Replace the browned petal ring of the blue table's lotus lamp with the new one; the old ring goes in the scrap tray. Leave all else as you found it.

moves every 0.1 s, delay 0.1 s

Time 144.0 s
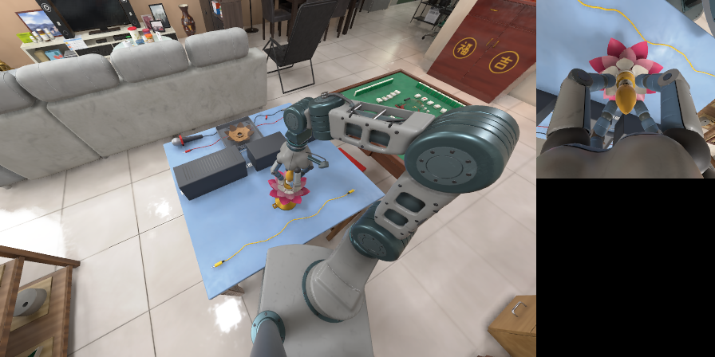C556 R517635342499600500404499471050t500465657i535500658m500534657r466500658e564547292 E508556

R499500500500443500500
R500500499500443500500
R500500500500444500500
R500500500500444500500
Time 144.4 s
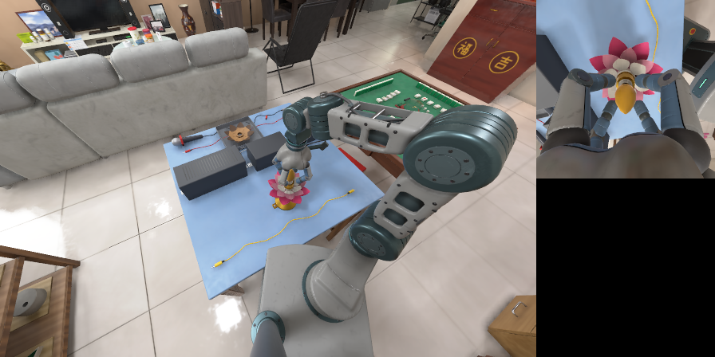C556 R517635342500600500457500410050t500465657i535500658m500534657r466500658e563547292 E508556

R500500500500447500500
R500500500500466500500
hold
hold
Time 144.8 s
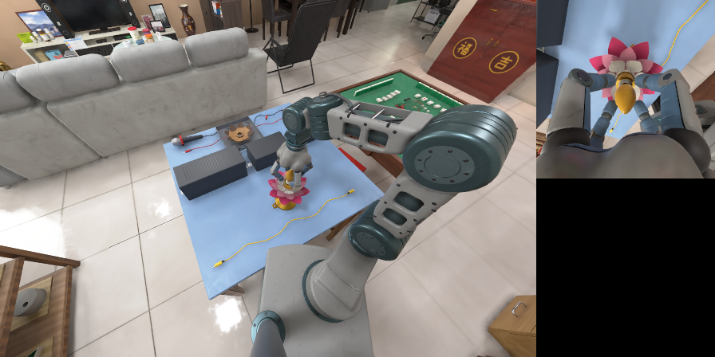C556 R517635342500600500525500403050t500465657i535500658m500534657r466500658e563547293 E508556

hold
R500500500500498500500t500512500i488500500m500489500r512500500
R500500500500496500500
Rt500512500i487500500m500488500r513500500
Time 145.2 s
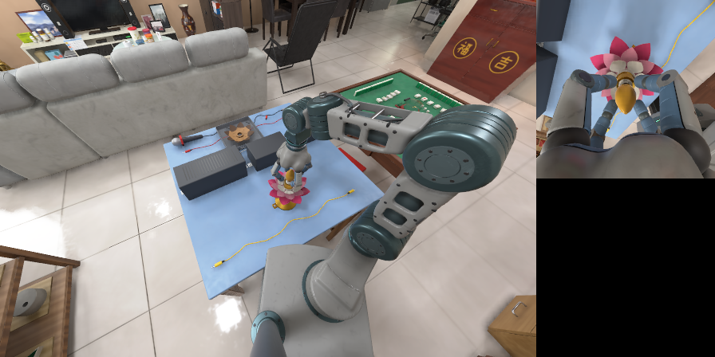C556 R517635342500600500529500404040t500471658i529500658m500530657r471500658e563547293 E508556

R500500500500503500500t500502499i497500499m500498499r503500499
R501500500500523500500t500504497i493500496m500494497r507500496
R501501500500544500500t500508496i487500493m500488494r513500493
R500500500500555500500t500510495i485500492m500486493r515500492
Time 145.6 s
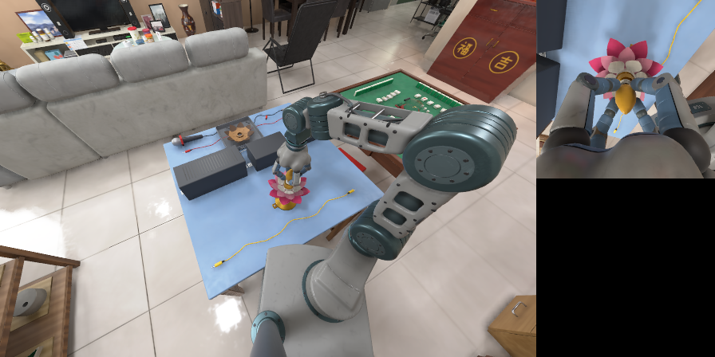C556 R517636342500600500508500400031t500475657i525500658m500525657r475500658e563547292 E508556

R500499500501557500500t500509496i486500493m500487494
R500499500501557500500
R500499500500557500500
R500499500500557500500
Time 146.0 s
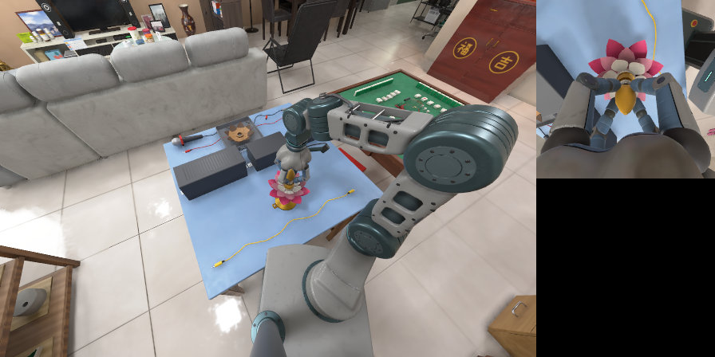C556 R517636342500600500432500427029t500476657i524500657m500524657r476500657e563546292 E508556

R500499500500557500500e503503500
R500499500500556500500
R500499500500556501500
R500499500500557500500
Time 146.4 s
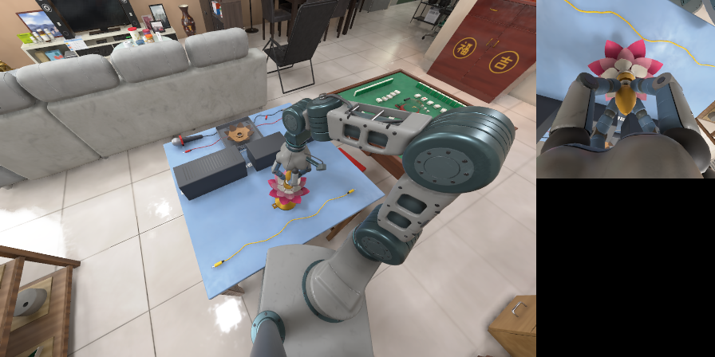C556 R517636342500600500400500501029t500476657i524500657m500525657r476500657e563547293 E508556

R500499500500557500500
R500499500500557500500
R500499500500557500500
R500499500500556500500
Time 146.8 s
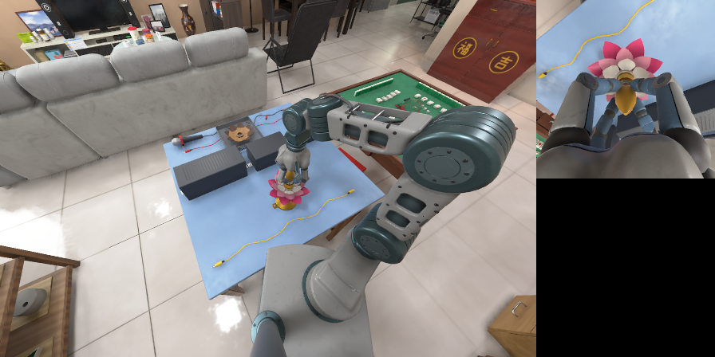C556 R517636342500600500434500575029t500476657i524500657m500524656r476500657e564547292 E508556

R500499500500556500500
R500499500500557500500
R500499500500557500500
R500499500500557500500
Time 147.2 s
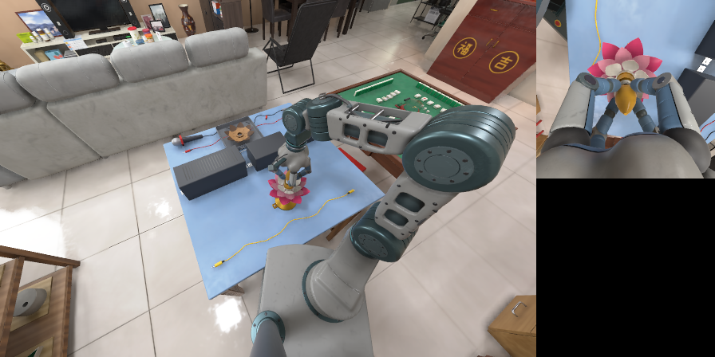C556 R517636342500600500512500599029t500476657i524500657m500524656r476500657e563547293 E508556

R501499500500557500500
R501499500500557500500
R500499500500556500500
R500499500500556500500
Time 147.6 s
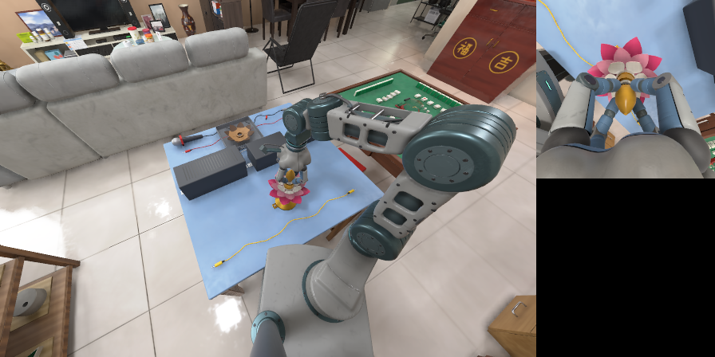C556 R517636342500600500581500558029t500476657i524500657m500524656r476500657e563547293 E508556

R500499500500557500500
R500499500500557500500
R500499500500553500500
R500499500500534500500
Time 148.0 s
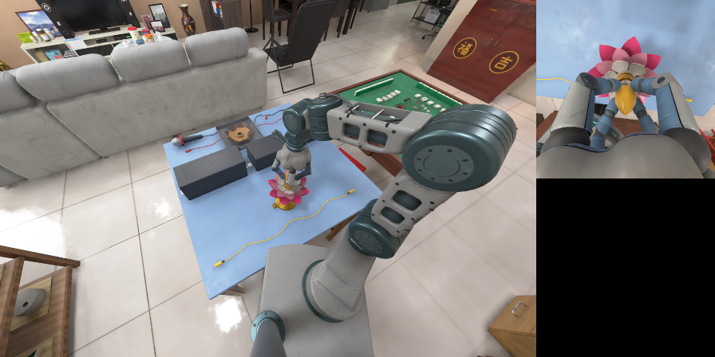C556 R517636342500600500598500479029t500476657i524500657m500524656r476500657e563546293 E508556

hold
Rt500507497i489499495m499490495r512499495
Rt500505498i491499496m499492496r509499496
hold
Rm499492497r510499496
Rm499492497r510499496
R501498500
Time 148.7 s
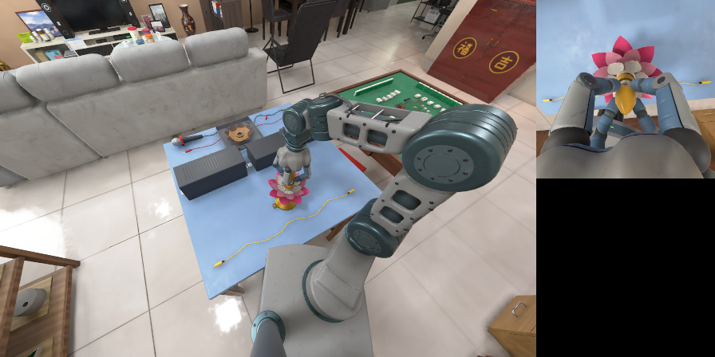C556 R517636342500600500592500461030t500476657i524500657m500525656r475500657e563546292 E508556

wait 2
R500498500500502500500t500503499i496500498m500496498r505500498
R500498500500504500500t500501500i501500500m500501500r501500500
Rt500498500i502500500m500502500r498500500
R500499500500497500500t500496500i504500500m500504500r496500500
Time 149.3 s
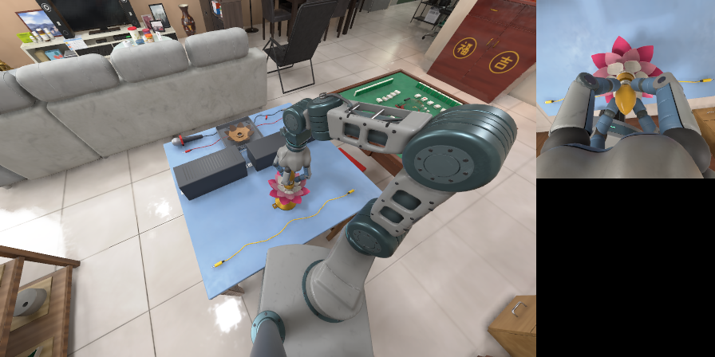C556 R517636342500600500590500457032t500475657i526500657m500526657r474500657e563546292 E508556

R501499500500477500500t500491500i508500500m500508500r492500500
R500500499500456500500r492500500
R500500499500446500500
R500500500500444500500m500502501r498500500
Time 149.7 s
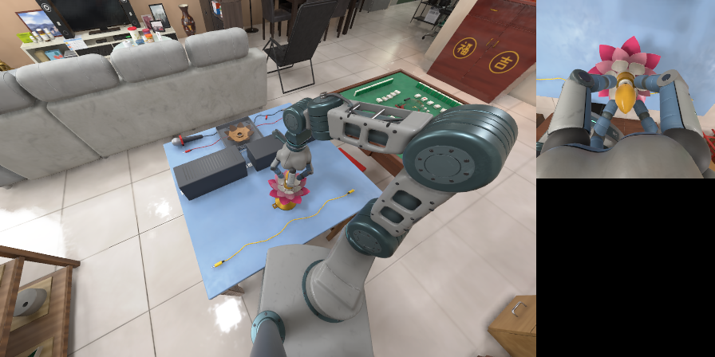C556 R517636342500600500600500499048t500466657i533500657m500533657r467500657e563546292 E508556

R500500500500443500500
R500500500500443500500
R500500500500443500500
R500500500500444500500
